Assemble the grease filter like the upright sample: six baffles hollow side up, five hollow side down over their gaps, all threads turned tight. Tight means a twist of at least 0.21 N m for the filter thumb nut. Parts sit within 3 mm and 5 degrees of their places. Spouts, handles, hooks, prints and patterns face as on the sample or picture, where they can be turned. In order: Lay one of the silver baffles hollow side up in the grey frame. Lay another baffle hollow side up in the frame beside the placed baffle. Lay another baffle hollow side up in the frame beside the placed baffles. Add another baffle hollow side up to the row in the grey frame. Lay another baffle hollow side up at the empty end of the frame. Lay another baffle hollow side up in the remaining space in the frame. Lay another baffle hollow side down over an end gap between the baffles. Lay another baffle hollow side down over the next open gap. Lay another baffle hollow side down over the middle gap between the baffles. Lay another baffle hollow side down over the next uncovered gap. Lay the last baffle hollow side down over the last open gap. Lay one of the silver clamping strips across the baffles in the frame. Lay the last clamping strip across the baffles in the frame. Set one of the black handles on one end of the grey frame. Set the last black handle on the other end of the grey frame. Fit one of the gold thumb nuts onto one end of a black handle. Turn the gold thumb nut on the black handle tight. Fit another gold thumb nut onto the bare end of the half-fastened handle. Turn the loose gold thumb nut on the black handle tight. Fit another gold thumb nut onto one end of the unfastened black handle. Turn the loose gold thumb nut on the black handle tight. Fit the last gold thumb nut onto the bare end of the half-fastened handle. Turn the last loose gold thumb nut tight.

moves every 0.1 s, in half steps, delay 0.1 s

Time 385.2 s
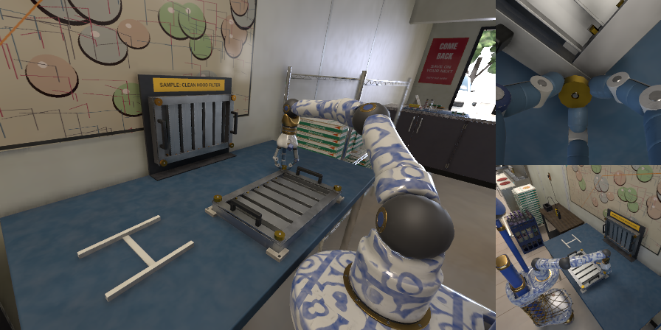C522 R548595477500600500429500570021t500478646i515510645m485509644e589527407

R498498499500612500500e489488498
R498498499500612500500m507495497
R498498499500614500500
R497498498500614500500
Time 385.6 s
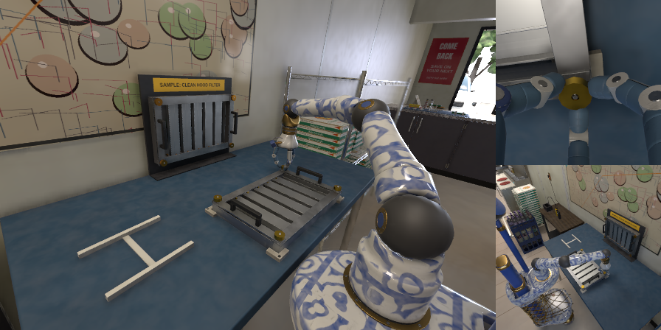C522 R548596477500600500505500600021t500479646i514510645m484510645e587524406

R497498498500612500500i496496498m508493496e490490496
R496498500500612500500
R496498500500612500500
R496498500500614500500
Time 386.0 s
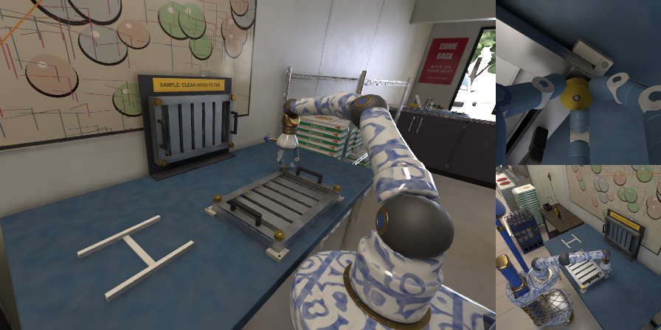C522 R549595477501600500577499563022t500480645i514510645m484511645e584521405

R496498500500610500500t500506498m508491495e488490493
R496498500502612501500
R496498500500612500500
R496498500500608500500t500504499i496497498m506493497
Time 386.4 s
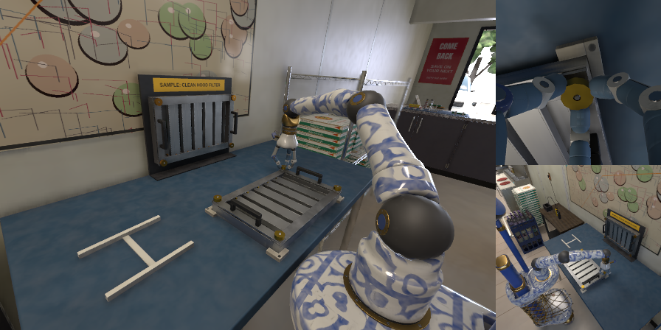C522 R549595477500600500599500486022t500481645i515510645m485511645e580519404

R494498501500590500500t500501499i498499499m502497499
R496498500500560500500t500499500i500500499m499500500e494498499
R496498500500512500500t500498500i501500500m498500500
R497500501500464500500t500497500i501500500m498500500
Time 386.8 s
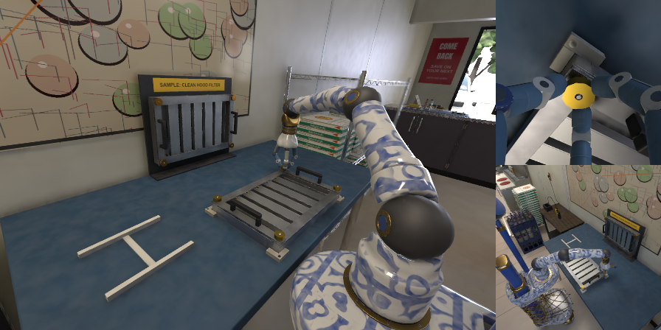C522 R548595477500600500576500435024t500480645i517512646m484513646e579518403

R497500501502424501500t500498500m498500500
R500500500502398501500i500499499
R500500500500390500500i499498499e519512507
R502500501500388500500
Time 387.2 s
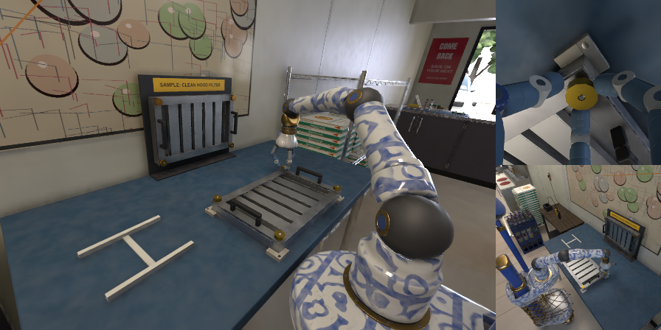C522 R548595477500600500600500499028t500478646i518512645m481513646e581519404

R502500501500386500500
R501500498500388500500e517514506
R500500500500388500500t500499500i502501500m499500500
R502500501499388502500
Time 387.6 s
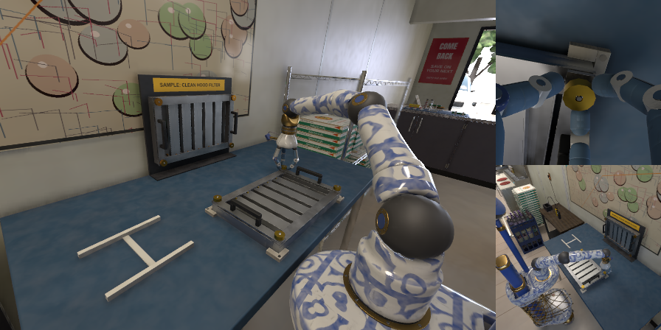C522 R548595477500600501567499574028t500478646i518512645m481513646e585522405

R500500500499388502500
R500500500500388500500t500499501i502500501m499500501e515516507
R500500500500388500500t500499501i502500501m498500501
R500500500500388500500t500499501i502500501
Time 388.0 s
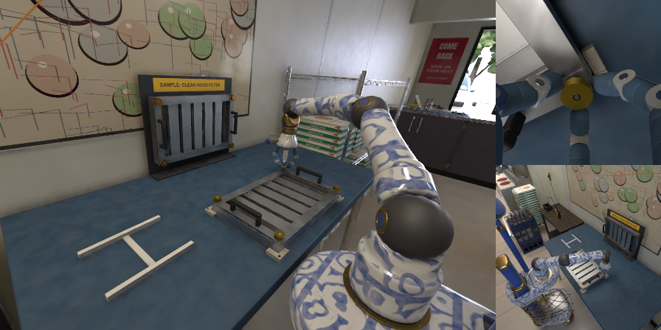C522 R548595477500600500501500600031t500476646i520512646m480513646e588525407

R500498500500388500500t500499500e511516505
R499500497500388500500
R500500500500388500500
R500500500500388500500
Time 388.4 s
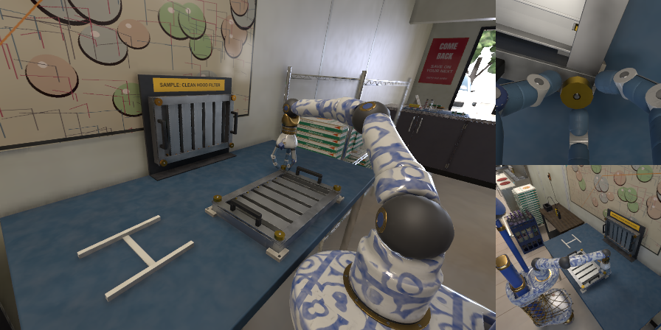C522 R548595477500600500427500568033t500475646i521512646m479513647e590528408

R500500500499388502500e509518505
R500500500500386500500
R500500500500388500500
R498500499500388500500t500502500i498499500m502498500e507516504
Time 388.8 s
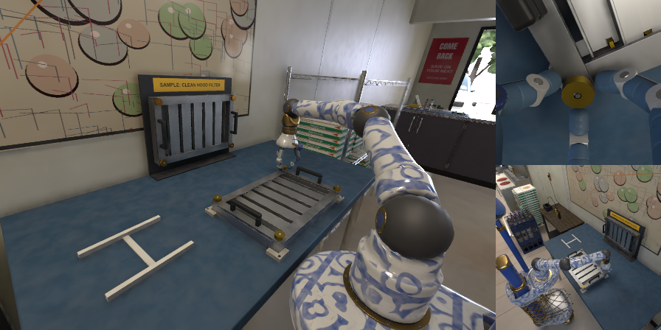C522 R548595477500600500400500491033t500475646i521512646m479513647e591531409

R500500500502388501500t500508500i493496500m507495500
R500500500500392500500t500504500i498498500m503498499
R500498500500410500500t500504499i495497498m506496498
R500500500500434500500t500506497i491495495m509495495e505512503
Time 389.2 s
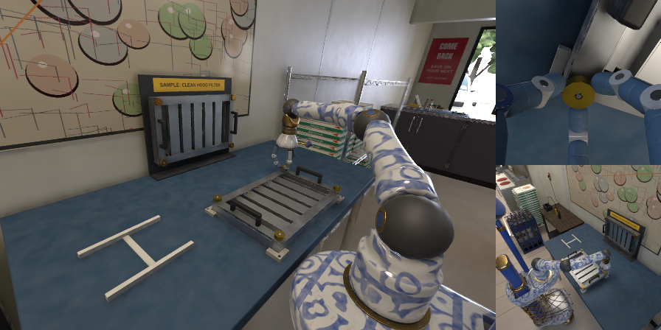C522 R548595477500600500437500422025t500480647i518511647m483510647e592533409

R501500498500466500500t500507496i489493494m510494495
R500500500500488500500t500505497i493493496m507496496
Rt500505498m507497497
hold
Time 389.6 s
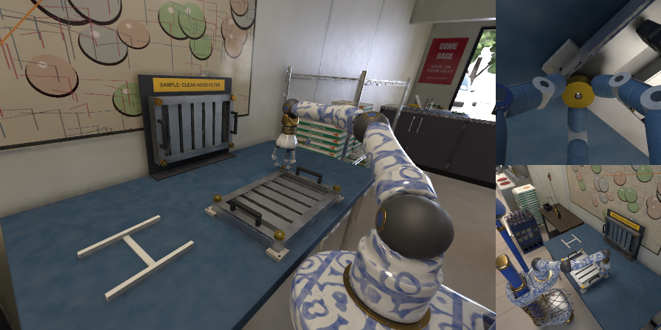C522 R548595477500600500457500410022t500480645i516511646m484508645e592535410

R502498501500506500500t500506498i493493496m507497497
R500498500500524500500t500507497i492492496m508496496
R500498500500548500500
R500498500500578500500
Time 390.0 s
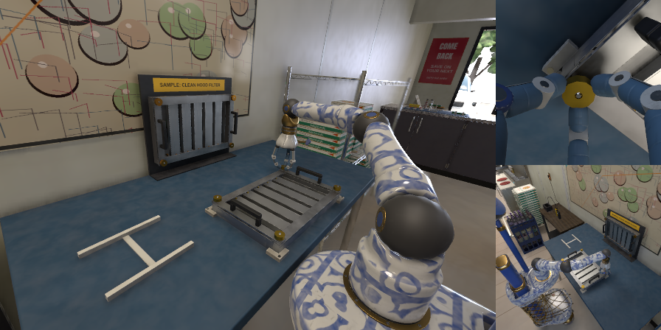C522 R548595477500600500446500416022t500480646i517510646m485509645e592534409

R500498500500600500500e497490498
R500498500500608500500
R500498500500612500500
R499498497500614500500e494488499
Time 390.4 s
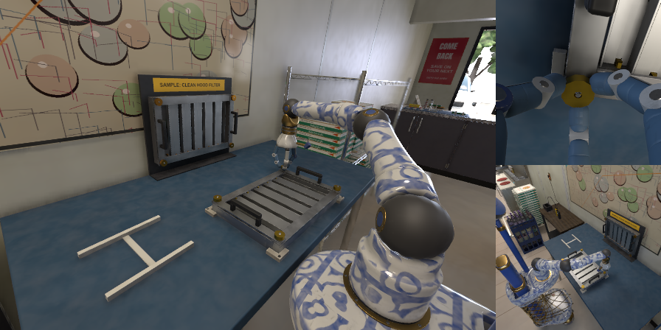C522 R548595477500600500404500473022t500480646i517509646m485509645e591531409

R499498497498614499500
R498498499498612499500
R497498498500614500500e490486496
R497498498500614500500i492495496m507495497
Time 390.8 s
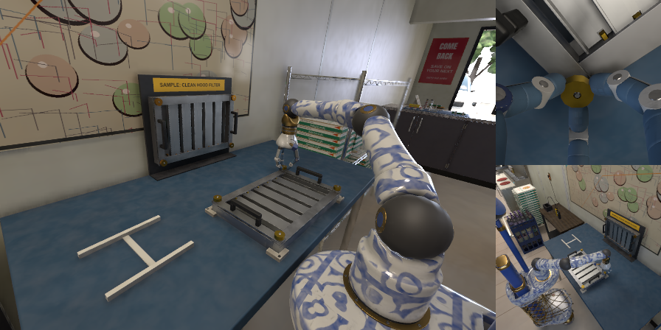C522 R548596477500600500416500554022t500480646i516509646m485509645e589528408

R497498498500610500500
R497498498500612500500e492488498
R496498500500612500500
R496500500500614500500
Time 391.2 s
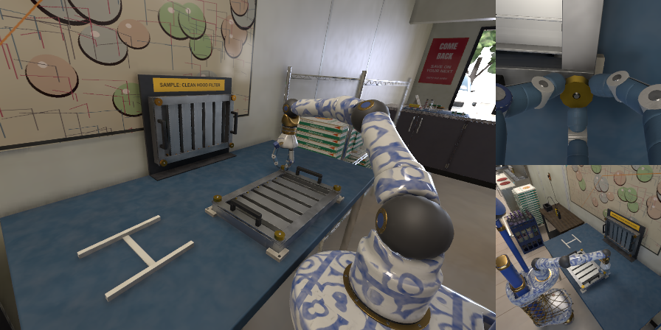C522 R548596477500600500484500599022t500480646i516509646m484509646e587526407

R496500500500614500500
R496498500500612500500i494495496m509494495e489490495
R494498499500612500500
R494500499500612500500
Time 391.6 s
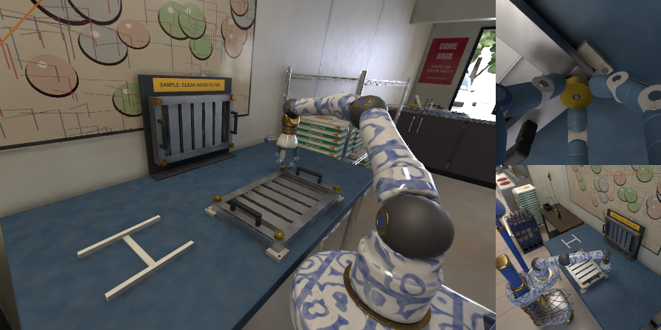C522 R549596477501600500562500578022t500480646i515510645m483509646e584523406

R494498501502612501500
R494498501502612501500e486488496
R494498501500614500500
R494500501500612500500
